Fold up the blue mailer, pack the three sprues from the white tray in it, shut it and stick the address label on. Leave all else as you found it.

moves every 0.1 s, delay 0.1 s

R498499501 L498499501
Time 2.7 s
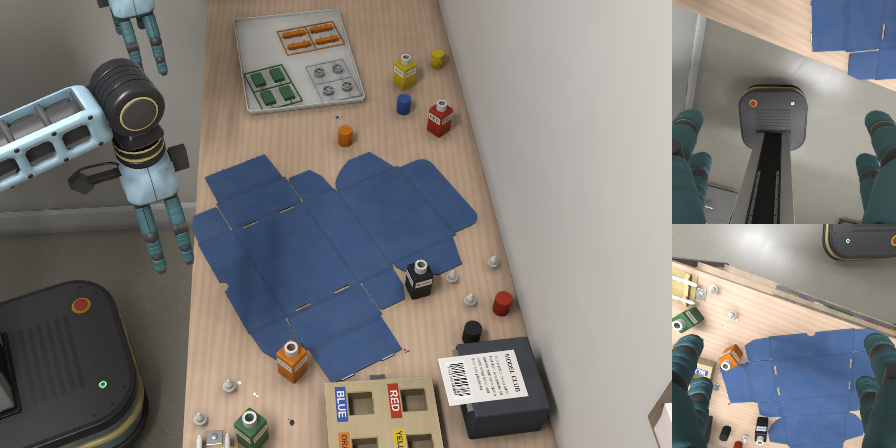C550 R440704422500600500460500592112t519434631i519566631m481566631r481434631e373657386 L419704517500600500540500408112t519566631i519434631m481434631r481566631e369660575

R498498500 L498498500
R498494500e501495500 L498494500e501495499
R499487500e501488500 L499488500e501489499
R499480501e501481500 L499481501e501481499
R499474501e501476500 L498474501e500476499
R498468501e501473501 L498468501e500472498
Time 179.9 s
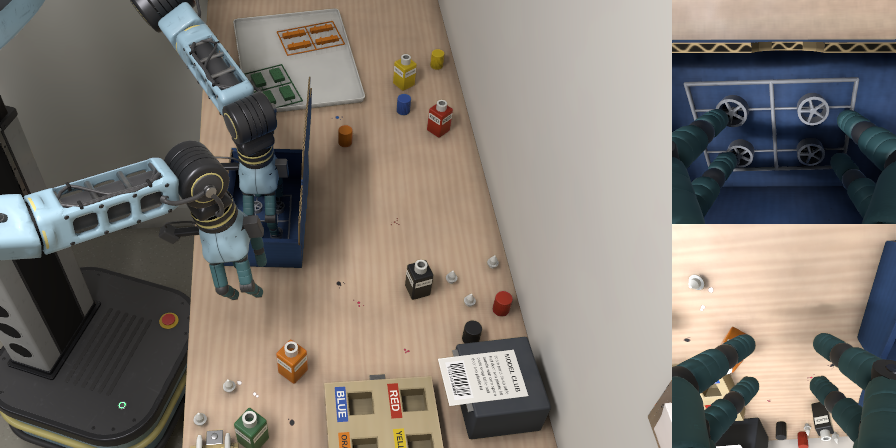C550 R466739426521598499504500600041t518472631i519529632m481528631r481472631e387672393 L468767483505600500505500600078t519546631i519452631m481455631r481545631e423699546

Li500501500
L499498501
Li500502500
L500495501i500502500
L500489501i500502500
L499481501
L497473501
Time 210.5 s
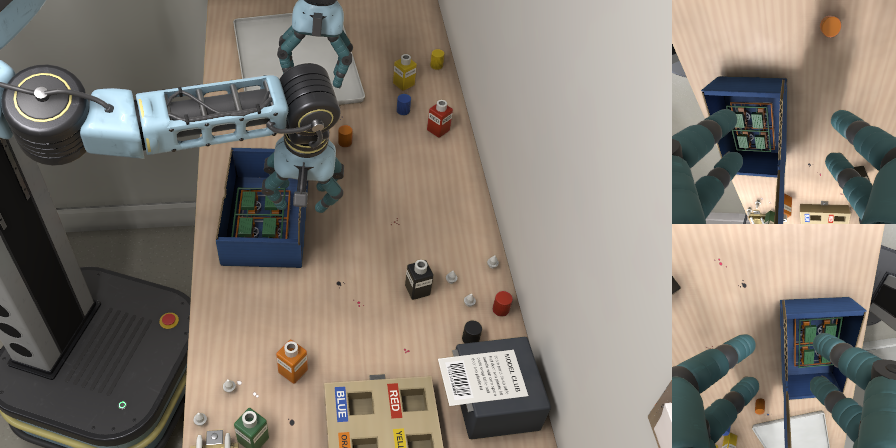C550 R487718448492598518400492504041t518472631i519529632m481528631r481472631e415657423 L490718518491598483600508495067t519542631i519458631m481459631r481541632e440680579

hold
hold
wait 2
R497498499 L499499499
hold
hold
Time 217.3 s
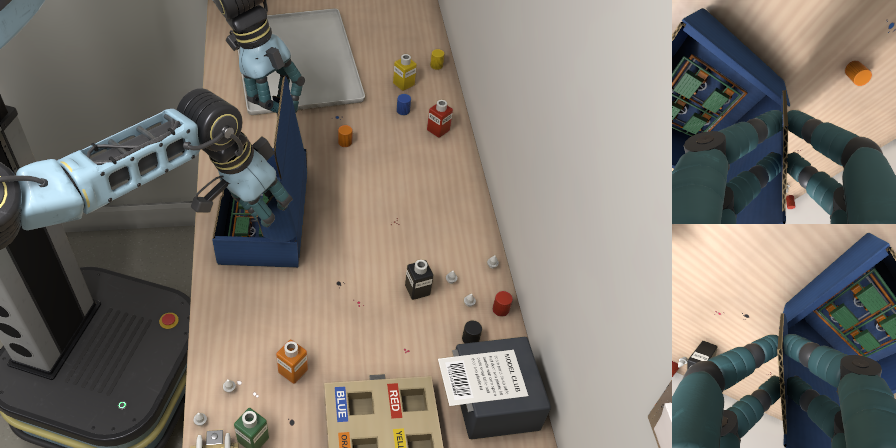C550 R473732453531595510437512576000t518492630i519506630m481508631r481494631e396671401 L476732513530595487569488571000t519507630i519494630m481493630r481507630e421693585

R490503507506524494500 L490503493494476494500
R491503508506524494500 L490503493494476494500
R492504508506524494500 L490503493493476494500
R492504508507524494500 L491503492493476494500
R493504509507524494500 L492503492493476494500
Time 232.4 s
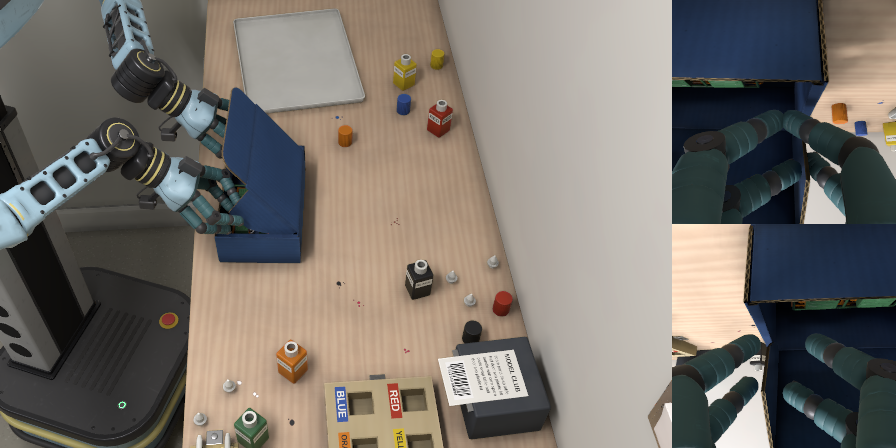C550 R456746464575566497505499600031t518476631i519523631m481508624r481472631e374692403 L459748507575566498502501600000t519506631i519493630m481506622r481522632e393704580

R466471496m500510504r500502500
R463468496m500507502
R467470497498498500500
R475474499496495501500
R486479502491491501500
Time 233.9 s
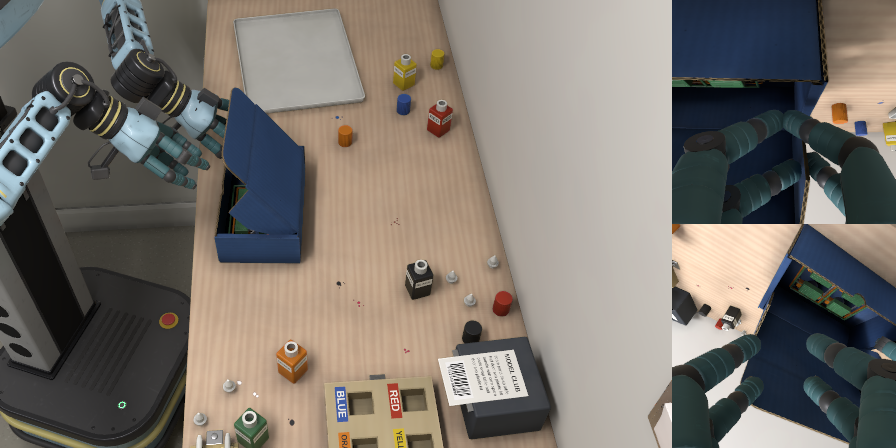C550 R443723467570571502461536585032t518476631i519524631m481523631r481476631e378682395 L459748507575566498502501600000t519506631i519493630m481506622r481522632e393704580

R505487509483481503500
R505487509483481503500
R505486509483481503500e525482505
R505486509483481503500
R504486509482481503500
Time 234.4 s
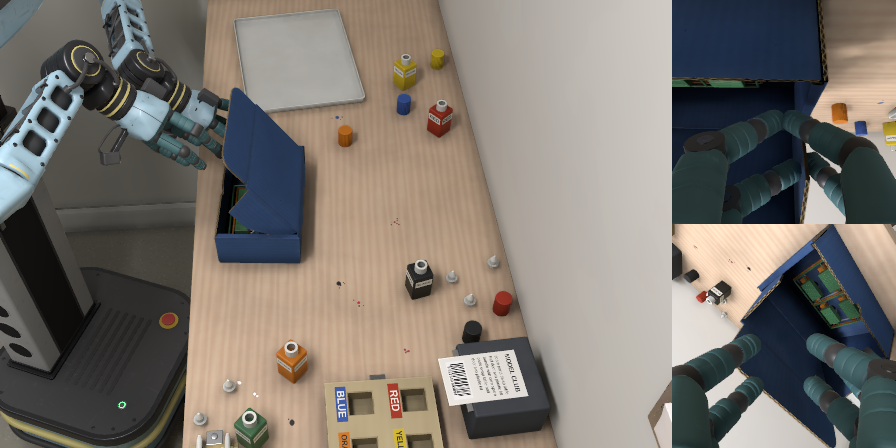C550 R445718471566575503439551561032t518476631i519524631m481523631r481476631e387676396 L459748507575566498502501600000t519506631i519493630m481506622r481522632e393704580

R504487510482481503500
R504487510483481503500
R505487509483481503500
R505487509483481503500
R505488509484482503500
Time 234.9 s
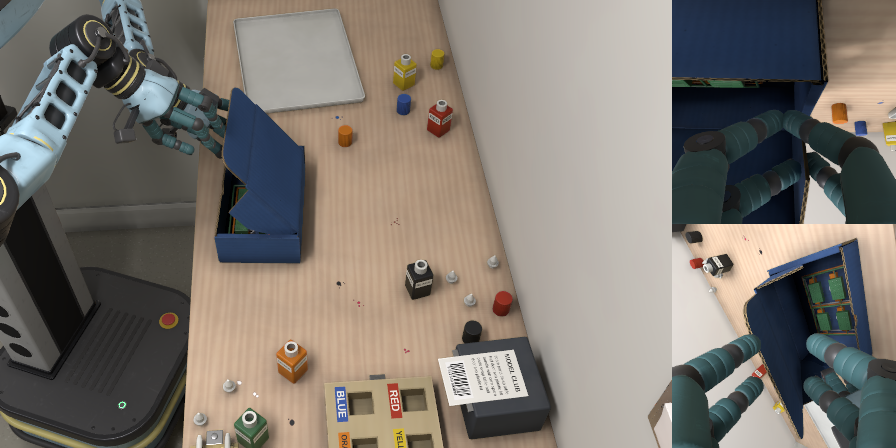C550 R447713475562578502425559529032t518476631i519524631m481523631r481476631e396669399 L459748507575566498502501600000t519506631i519493630m481506622r481522632e393704580

R505491508485483503500
R508500506489488502500
R511508503
R509510501
hold
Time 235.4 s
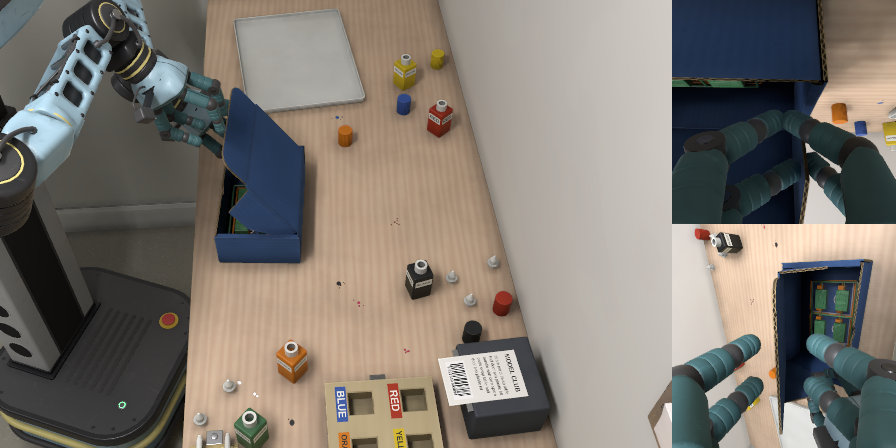C550 R450711477559581499419559502032t518476631i519524631m481523631r481476631e402664403 L459748507575566498502501600000t519506631i519493630m481506622r481522632e393704580

hold
hold
hold
R506506500
R512513500
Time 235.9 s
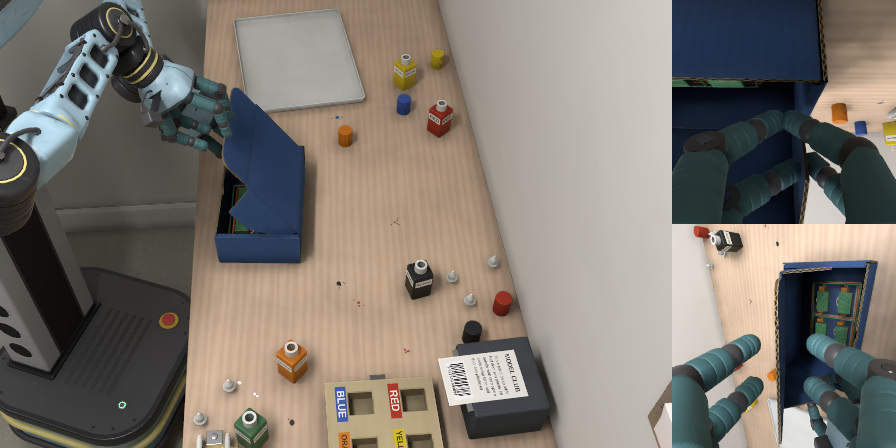C550 R452713477559581499419559501032t518476631i519524631m481523631r481476631e402664404 L459748507575566498502501600000t519506631i519493630m481506622r481522632e393704580

R517518499500500501500
R517519499
R511515499
R504512500
R496509500
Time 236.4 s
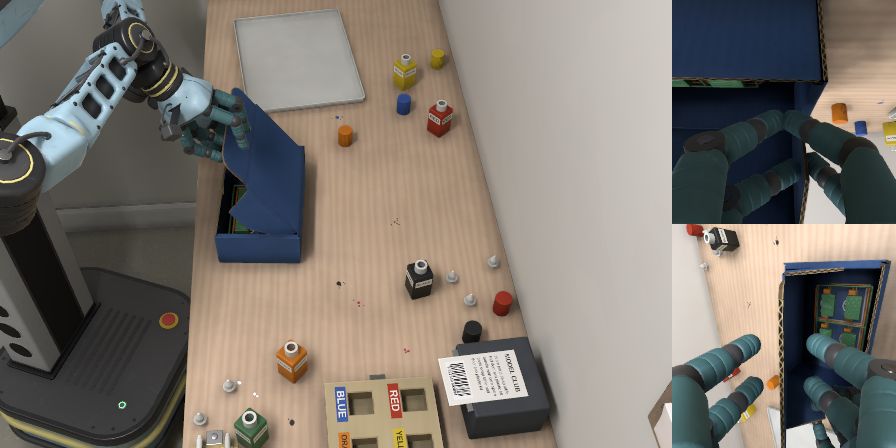C550 R458719477558581499419558501032t518476631i519524631m481523631r481476631e403666405 L459748507575566498502501600000t519506631i519493630m481506622r481522632e393704580

R491508500
R491506500
hold
hold
hold
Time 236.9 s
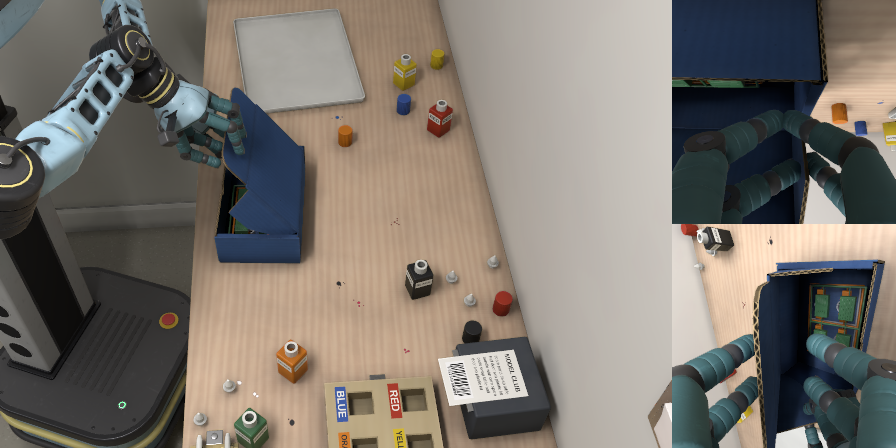C550 R456722477559581499419559501032t518476631i519524631m481523631r481476631e402668405 L459748507575566498502501600000t519506631i519493630m481506622r481522632e393704580

hold
Lt500498499i500503499r500497499
Lt500499500i500501500m500501500r500499500
R498500500 Lt500501500i500499500m500499500r500501500
Lt500503500i500497500m500497501r500503500
Lt500505500i500495500m500495501r500505500
Lt500514500i500487500m500481506r500511499
Lt500513500m500479507r500506499
Lt500510500m500481506r500500499
Lm500487504r500494500
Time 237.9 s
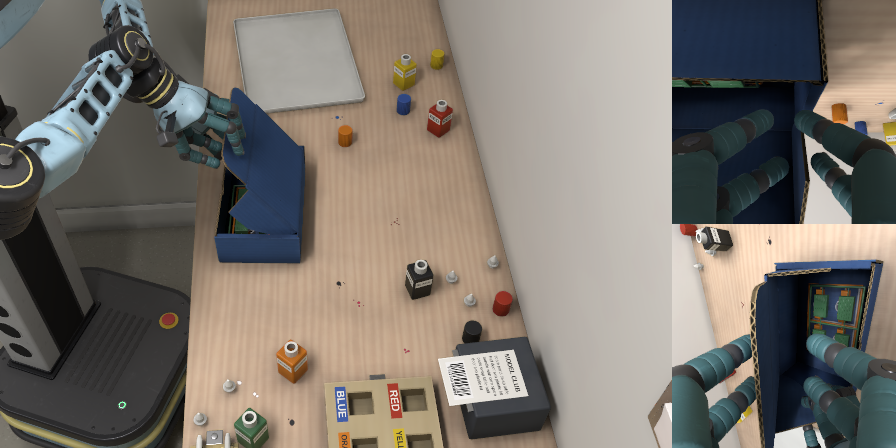C550 R455722477558581499419558501032t518476631i519524631m481523631r481476631e402668405 L459748507575566498502501600019t519518631i519483631m481492627r481531631e393704580

Li500498500r500492500
Lm500495501
Lm500497501r500496500
hold
R498500500
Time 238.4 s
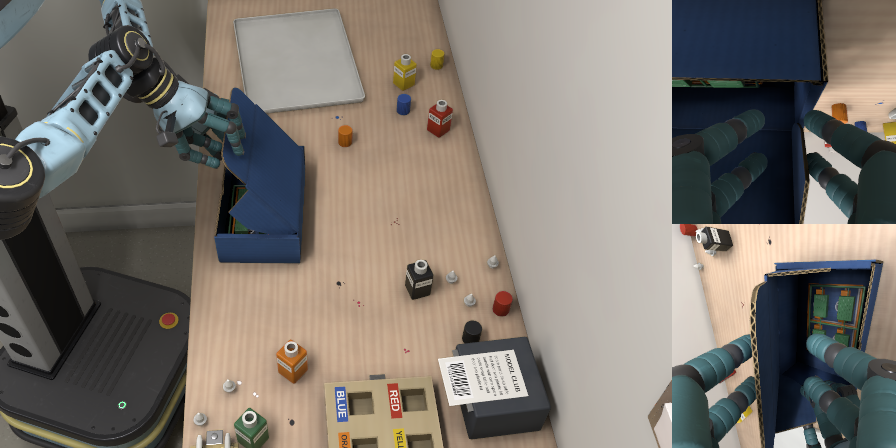C550 R455722477558581499419558501032t518476631i519524631m481523631r481476631e402668405 L459748507575566498502501600027t519522631i519478631m481478631r481523631e393704580

hold
Lr500499500
R498500500
R498501500 L498498504
Rt501501499 L497497508r500498500
R498501500r500501500 L495495509r500499500
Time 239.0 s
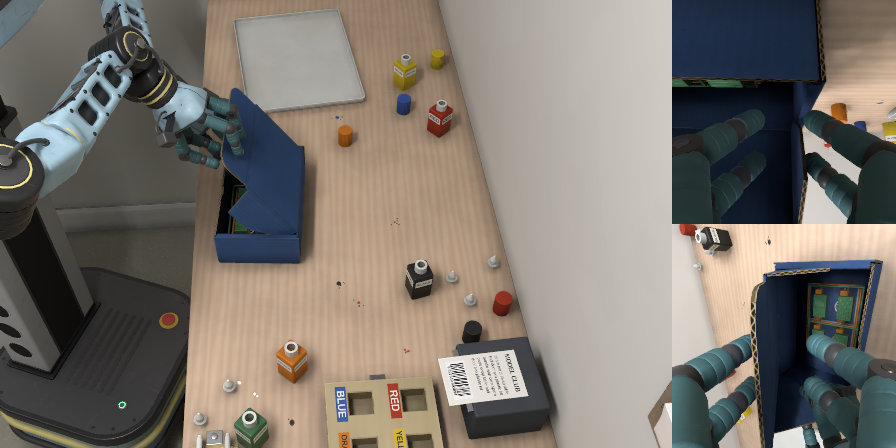C550 R455722477558581499419558501032t518476632i519524631m481523631r481475631e402668405 L459748507575566498502501600027t519522631i519478631m481478631r481522631e393704581

L492493509
R497500500 L485487507
L478482506
L476478506
R498500500t499500500 L477479507
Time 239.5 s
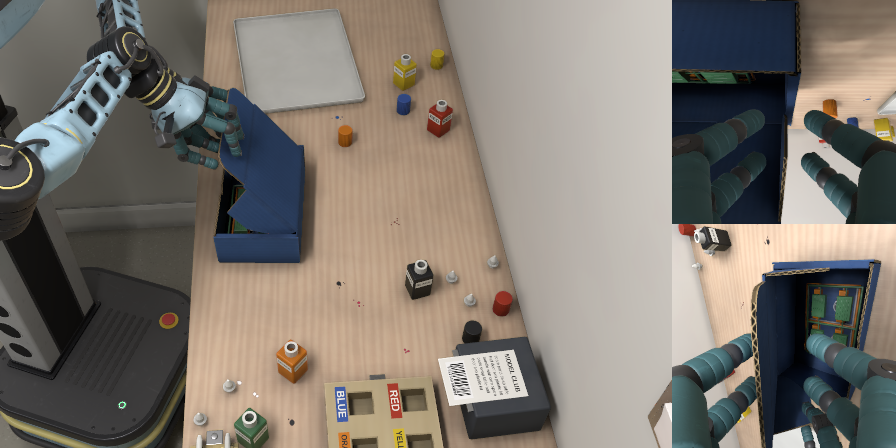C550 R454723477558581499419558501032t519476631i519524631m481523631r481476631e402668405 L454743510575566497502502600028t519522631i519478631m481478631r481522631e391703585

L482482512
R498501500 L488485519
L492485528
R497502500 L496485535500500501500
R492507500500500496500 L503488532497502504500
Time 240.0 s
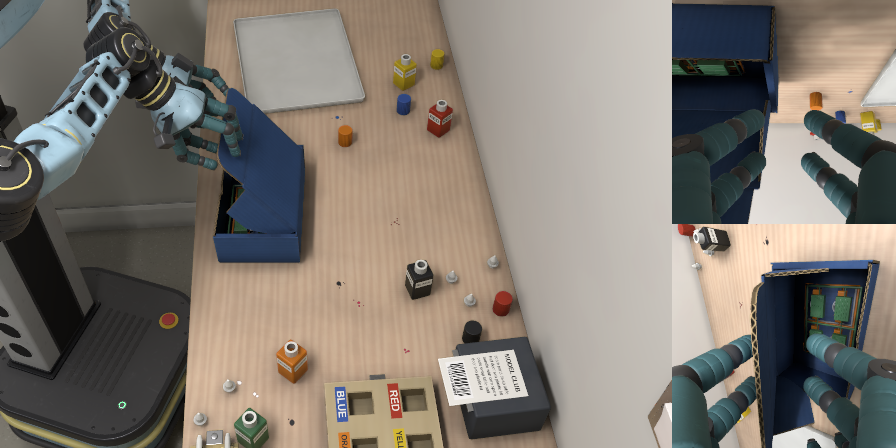C550 R454723477558581499419558501032t518476631i519524631m481523631r481476631e401668405 L448736517575566497502502600028t519522631i519478631m481478631r481522631e388699592

R487513501500500493500t500501501 L512493525494504507500
R482519500500500490500 L521498516491506511500
R480521500500500489500 L528501510488508515500
R479522500500500488500 L532502507487509517500
R480523500500500489500 L534502506486510517500
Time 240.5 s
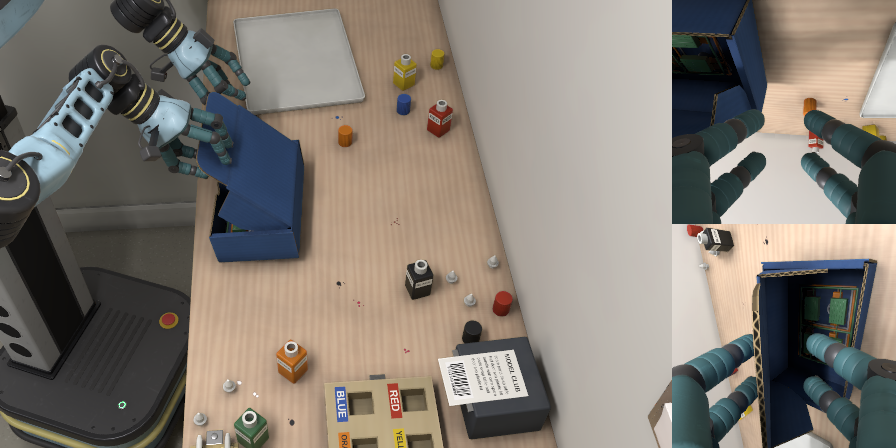C550 R449729477567574499426567501032t518476632i519524631m481523631r481476631e399672404 L455735526565575485508513599028t519522631i519478631m481478631r481522631e394687605

R481523500500500489500t501501499r500502500 L535502506485510518500
R482524500500500489500 L535502506485509518500
R483524500500500490500 L536502507484509518500
R485524500500499490500 L536502507485509518500
R487524500500499491500 L537503507485509518500
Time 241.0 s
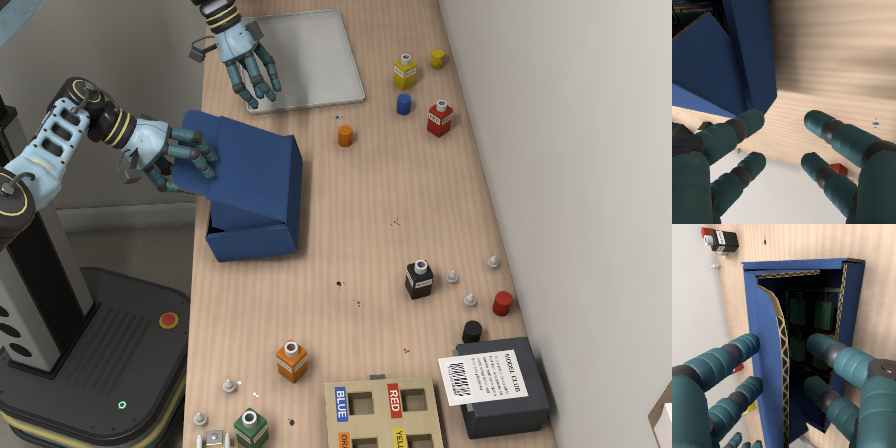C550 R443738477577563499437577501032t519476631i519524631m481523631r481476631e394679405 L468738528541583462516534593028t519522631i519478631m481478631r481522631e407673612

R489523500500500491500 L538503507485508517500
R490523500500500492500 L538503507484508517500
R491521500500500492500 L537503506484508517500
R494515500t499501500 L536503505484509517500
R496507500 L534503503484510517500
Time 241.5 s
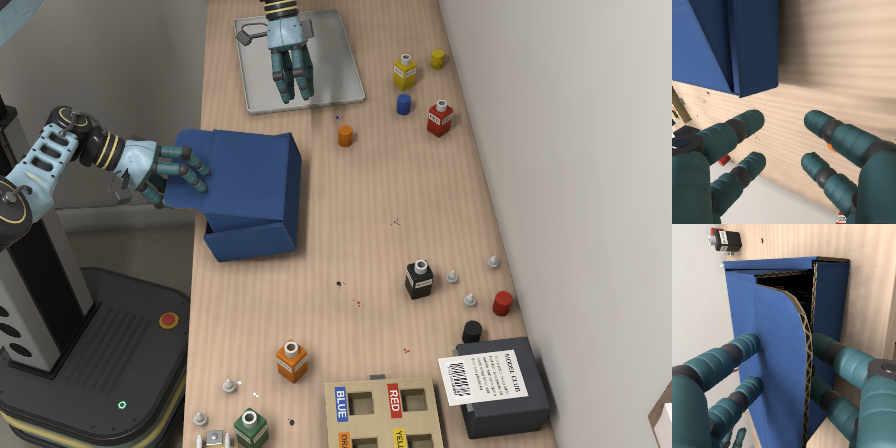C550 R439747477584554499446584501032t519476631i519524631m481523631r481476631e390685408 L483740531515580443515556582028t519522631i519478631m481478631r481522631e416672609

R502494499500500503500 L532504500484510517500
R507482499500500507500 L529507495485509515500
R511473499500500510500 L520512485489507511500
R512469499500500511500r500500499 L511518474493504507500
R513467499500500512500t501500500 L502525462
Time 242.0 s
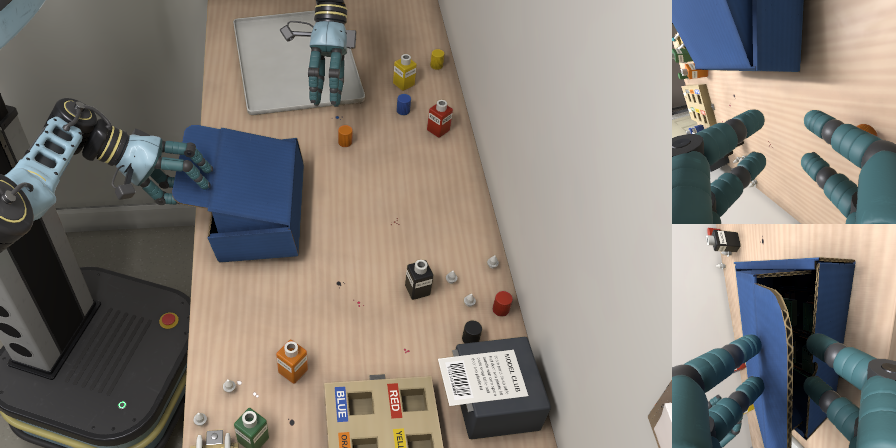C550 R441742477581559499441581501031t518476631i519524631m481523631r481476631e391684407 L495743529492568427510573567028t519522631i519478631m481478631r481522631e428683592

R514468499500500512500e515477494 L498530454
R516469500500500512500 L496531450
R518470500500500512500r500500501 L496530450501500500500
R519472500501500512500 L496525453
R520474500501500511500 L495519458
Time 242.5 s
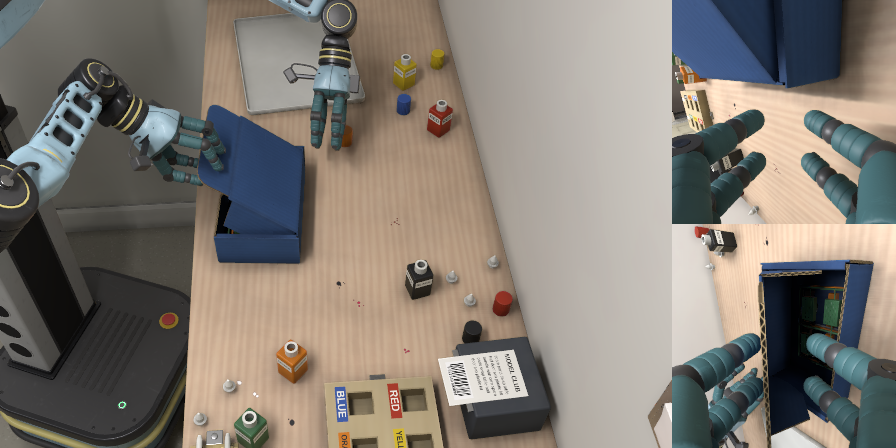C550 R448731477570572498428570501031t519476631i519524631m481523631r481476631e396675405 L495755511489566426509575566028t519522631i519478631m481478631r481522631e433688576

R520476500501500511500 L496511471
R519478500500500510500 L496505484
R513484500500500507500 L498501494
hold
hold
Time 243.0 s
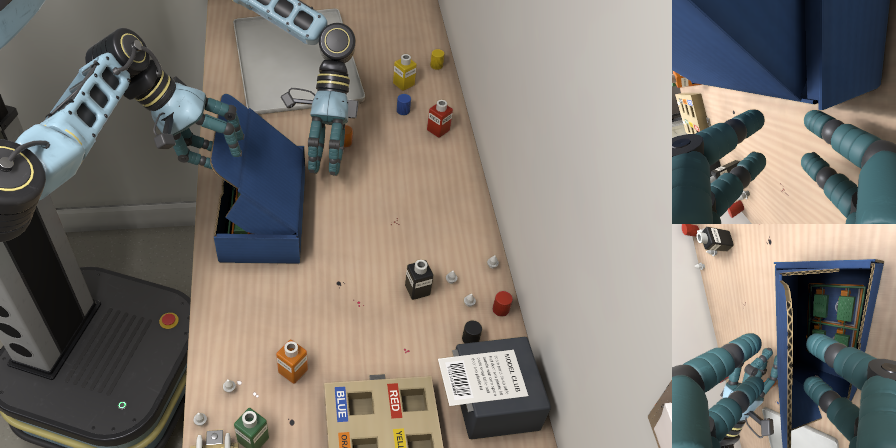C550 R455723477559581499420559501031t519476631i519524631m481523631r481476631e401669405 L494759502489567426509574566028t519522631i519478631m481478631r481522631e434690568

hold
hold
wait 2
R493493512500500498500 L496499500t500496500i500505500m500505500r500495500
R486486524500500496500 L494499500
R480480534500500495500 L492499500t500496500m500505500r500495500
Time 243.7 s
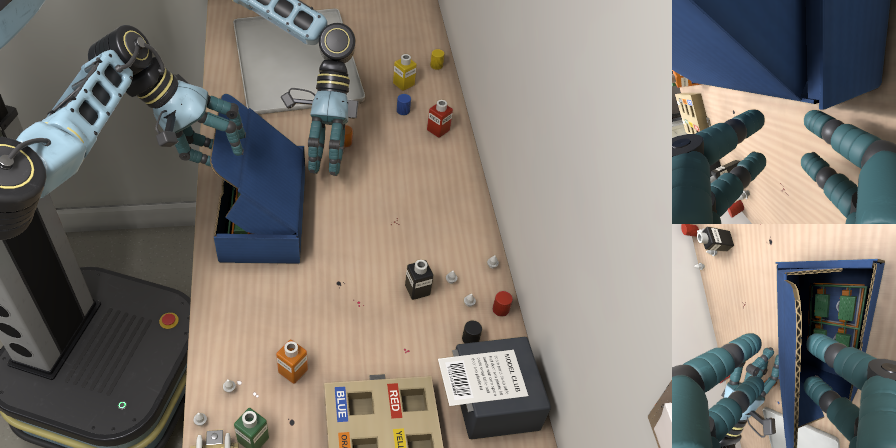C550 R455722478559581499419559501031t519476631i519524631m481523631r481476631e402668405 L494759502489567426509574566026t519521631i519479631m481479631r481521631e434690568

R478478538500500495500 L491499500t500496500i500504500m500504500r500496500
R478478540500500494500 L493499500t500495498i500508497m500508497r500492497
R479479537500500495500 Lt500497500i500502500m500502500r500498500
R484485527500500496500 Lt500495498i500509497m500509497r500491497
Lt500500501i500498501m500498501r500502501
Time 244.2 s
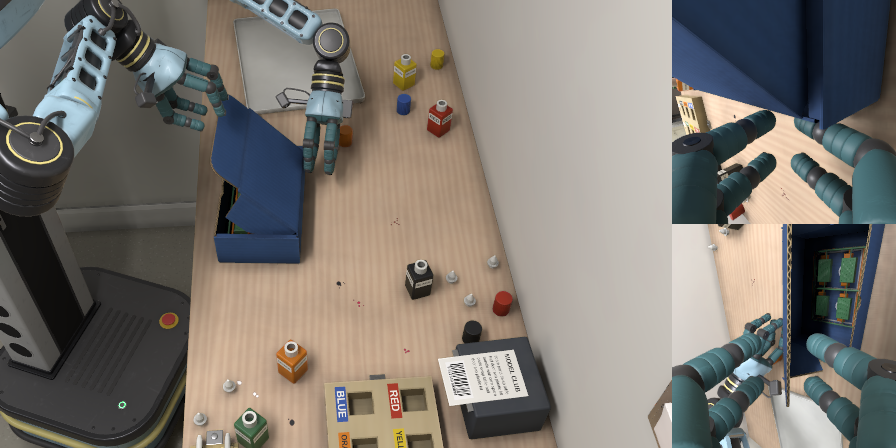C550 R447714492565576499424565501031t519476631i519524631m481523631r481476631e408670417 L492758502489567426509574566011t519514630i519487630m481487630r481513630e433691570

R495496505 L498499499t500497499i500506498m500506498r500494498
Lt500502502i500496502m500496502r500504502
hold
Lt500502501
R499500500
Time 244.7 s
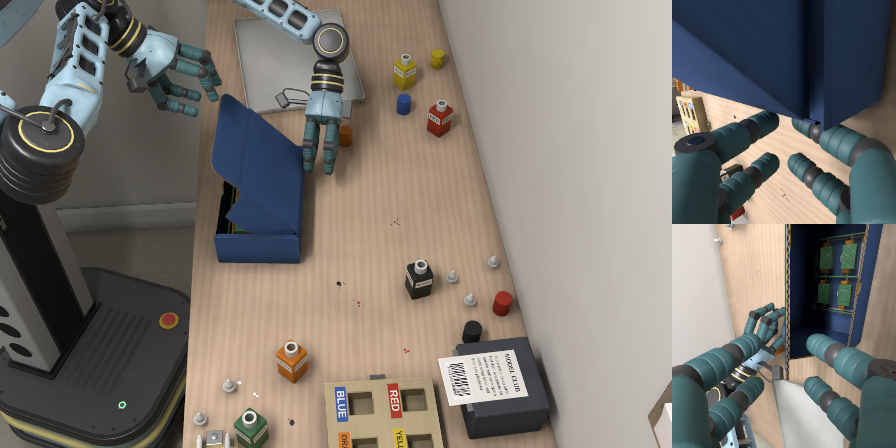C550 R445711496566575499425566501031t519476631i519524631m481523631r481476631e409670421 L492758502489567426509574566010t519514631i519488630m481488630r481512630e432691570

R501505500500500499500 Lm500499500
R503509500500500498500 Lr500501500
R504512499
R506512499
R507512499
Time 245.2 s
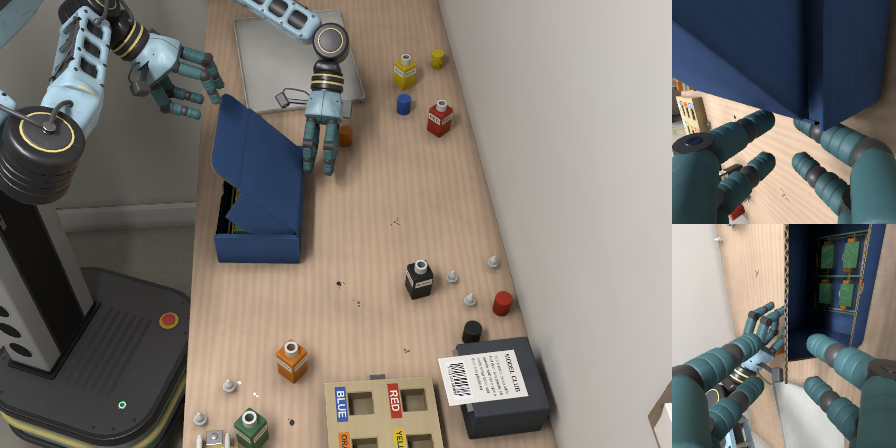C550 R446714496567574499426567501031t519476631i519524631m481523631r481476631e409671421 L492758502489567426509574566012t519514631i519486631m481486631r481514631e432691570

R507511499
R505508499
hold
hold
hold
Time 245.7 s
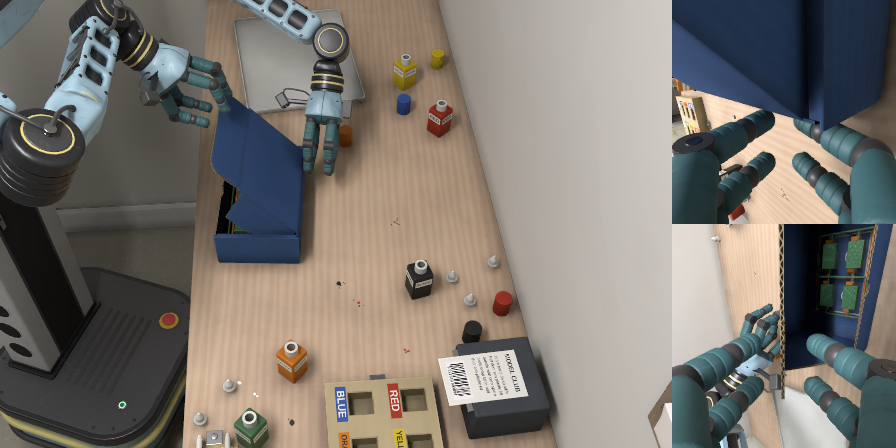C550 R449718496567574499426567501031t519476631i519524631m481523631r481476631e409672421 L492758502489567426509574566012t519514631i519486631m481486631r481515631e432691570

hold
hold
hold
R498499498
hold
hold
R499500499
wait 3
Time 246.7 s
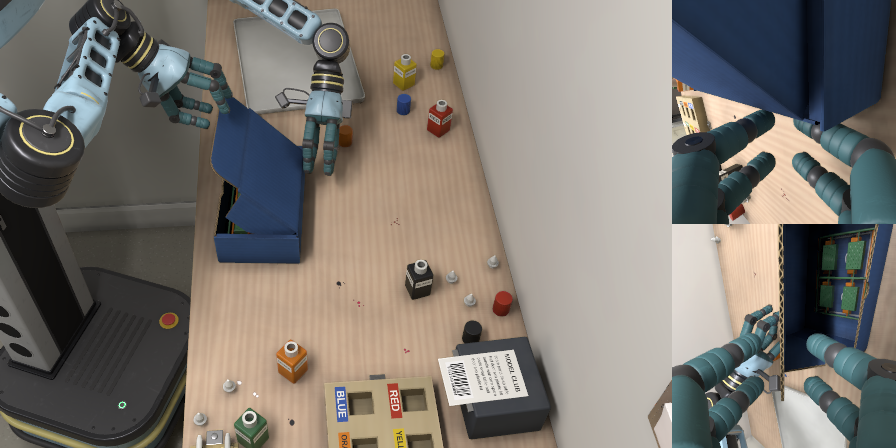C550 R449718496567574499426567501031t519476631i519524631m481523631r481476631e408672421 L492758502489567426509574566012t519514631i519486631m481486631r481515631e432691570

Rt499505500i500496500m500496500r500506499
hold
Rt500505500i500496500m500496500r500506500
Rt500505500i500496500m500496500r500505500
Rt500505500i500496500m500496500r500504500
Rt500505500i500496500m500496500r500505500
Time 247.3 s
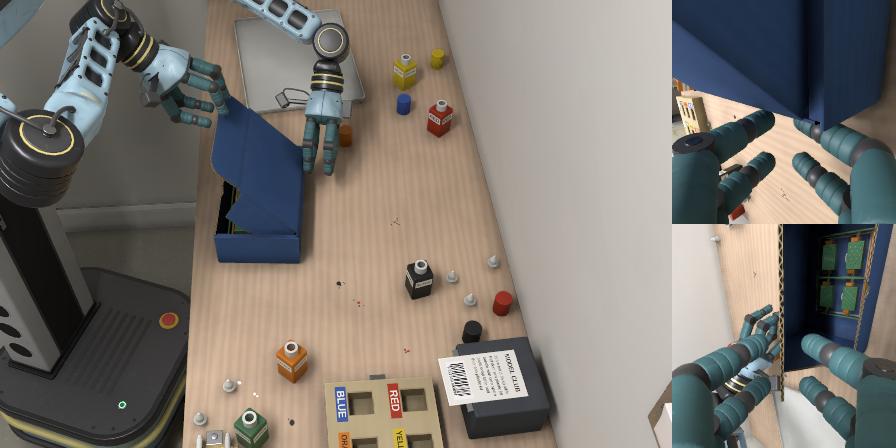C550 R449718496567574499426567501021t519482631i519520631m481519631r481482631e408672421 L492758502489567426509574566012t519514631i519486631m481486631r481515631e432691570

Rt500505500i500496500m500496500r500505500
Rt500505500i500496500m500496500r500505500
Rt500505500i500496500m500496500r500505500
Rt500505500i500496500m500496500r500505500
Rt500505500i500496500m500496500r500505500
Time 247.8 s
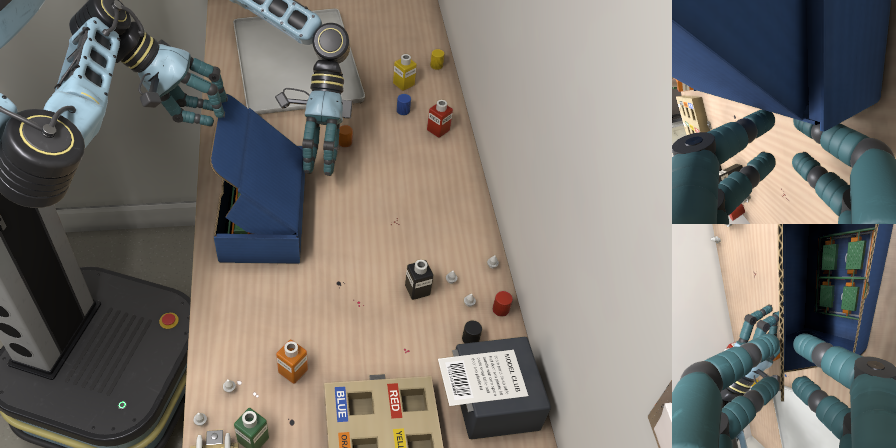C550 R449718496567574499426567501008t519490631i519514631m481514631r481489631e408672421 L492758502489567426509574566012t519514631i519486631m481486631r481515631e432691570

Rt500501500i500496500m500496500r500505500
Rt500499500i500501500m500498500r500504500
Rt500506497i500493497m500493497r500507496
hold
Ri500493497m500494497r500507496
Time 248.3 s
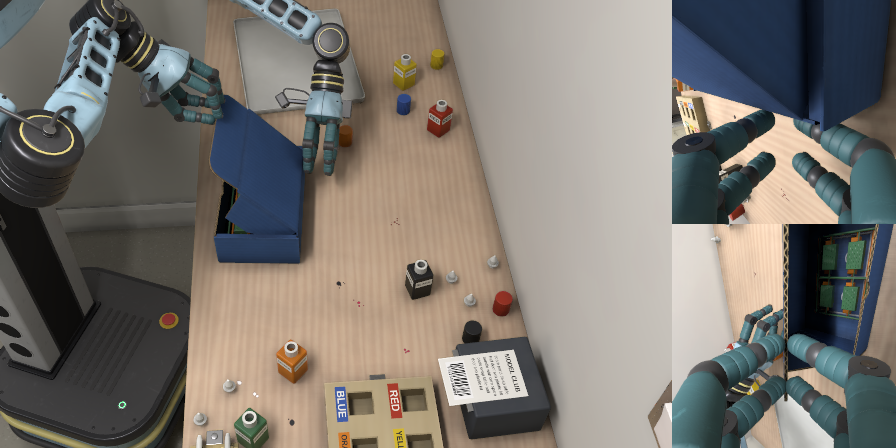C550 R449718496567574499426567501000t519495630i519509630m481508630r481496630e408672421 L492758502489567426509574566012t519514631i519486631m481486631r481515631e432691570

hold
Rt500503499i500495498m500495498
Ri500496499m500496498
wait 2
R493506500500501499500m500495498
R488512500
R484517500500500495500
R485518500500500492500
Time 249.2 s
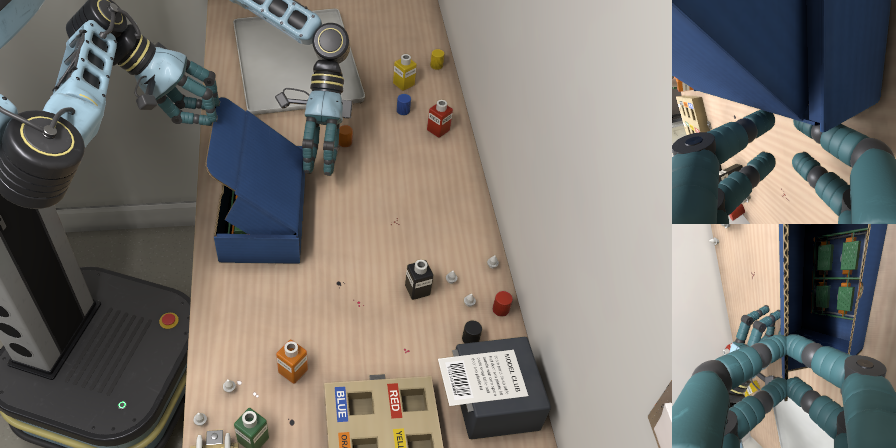C550 R447720496568573498427568502000t519497630i519507630m481507629r481497629e408673421 L492758502489567426509574566012t519514631i519486631m481486631r481515631e432691570

R489517499500500487500
R493516499500500483500
R497516499500500479500
R499516500500500479500
R501512500500500484500
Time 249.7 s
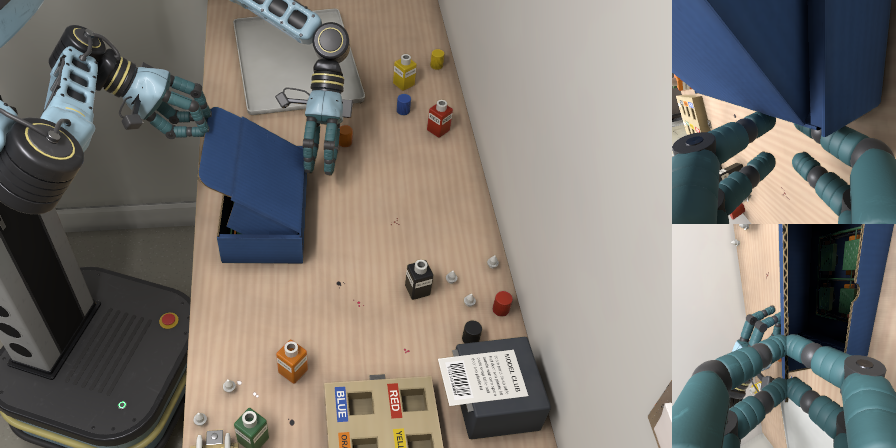C550 R444726496582558498442582501000t519497629i519507629m481507629r481498629e406677423 L492758502490567426509574566012t519514631i519487631m481486631r481515631e433691570

hold
Rr500503499 Li500497500
hold
hold
Li500496501
R505503499500500499500
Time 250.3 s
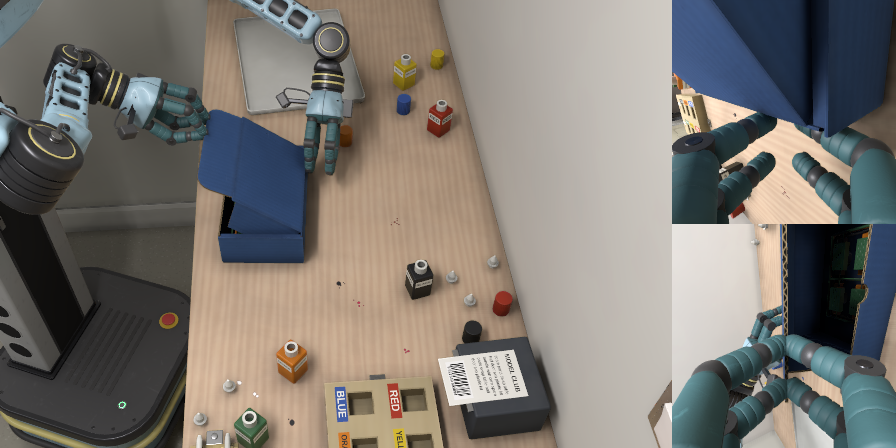C550 R443728496587549498451587502000t519497629i519506629m481507629r481498628e405679425 L492758502490567426509574566011t519514631i519487630m481486631r481515631e433691570

R504504499500500494500 Li500496502
R504505499499499489500 Li500495502
R504506499499499485500
R504506499500499484500
R504506499500499488500 Li500495502
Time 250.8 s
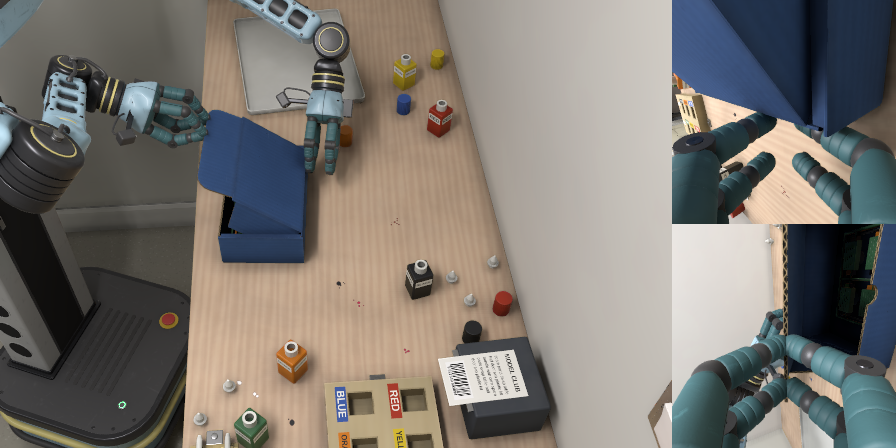C550 R443728496591541499459591501000t519497629i519506629m481507629r481497629e405680426 L492758502490567426509574566011t519514631i519487631m481486631r481515631e433691570

R505504500 Li500494502
hold
hold
Li500493502
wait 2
R505505499 Li500492502
R505507499500500499500
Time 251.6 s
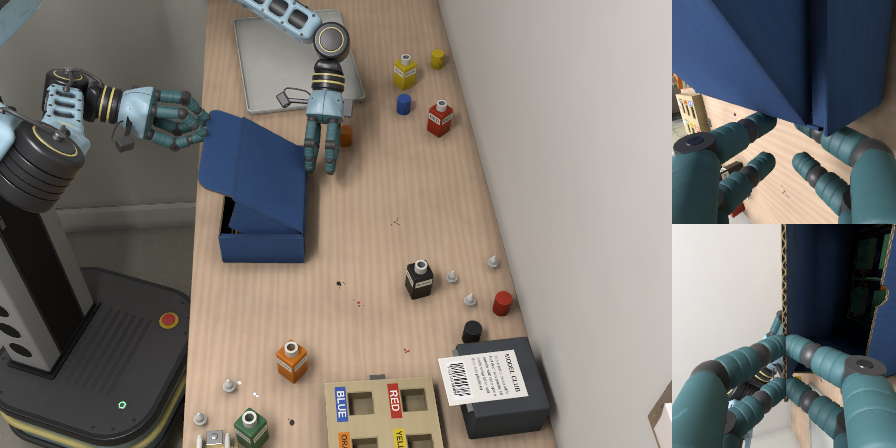C550 R443729496595531499469595500000t519496629i519506629m481507629r481496629e404682428 L492758502490567426509574566011t519514631i519487631m481486631r481515631e433691570

R505510499500500498500
R505510499e495506501 Li500491502
R506511499500500498500e493508500
R506510499e492509499
hold
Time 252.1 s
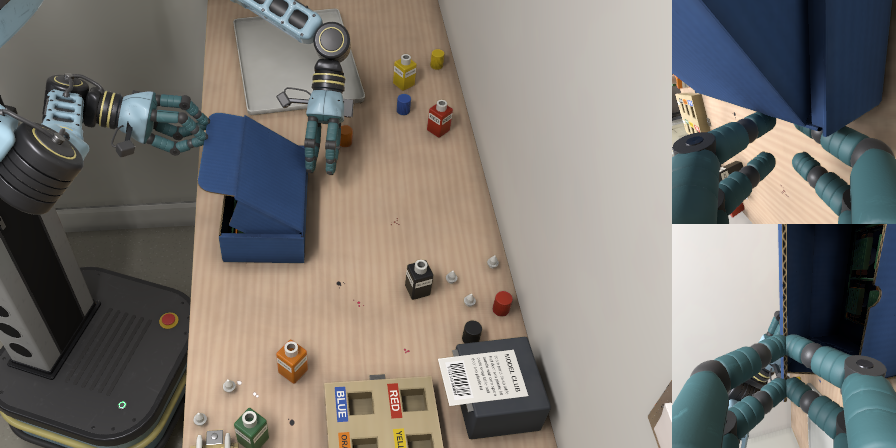C550 R443731496596529499471596500000t519497629i519506629m481507629r481497629e402684428 L492758502490567426509574566012t519514631i519486631m481486631r481515631e433691570

R502504499500500499500 Li500492502
hold
hold
hold
R501500500
